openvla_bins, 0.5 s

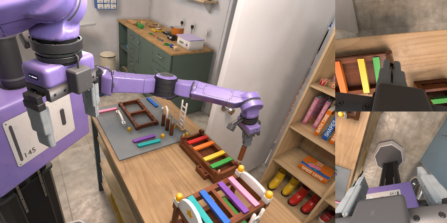R -174 20 399, -10 84 54, -43 45 -78, 94. L 343 134 953, 15 80 59, 25 54 -80, 7. Base. Camera 793, 10 -84 -54

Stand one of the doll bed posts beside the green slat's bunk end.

128 128 128 128 128 128 255 127 140 136 128 128 129 0 128 128 128
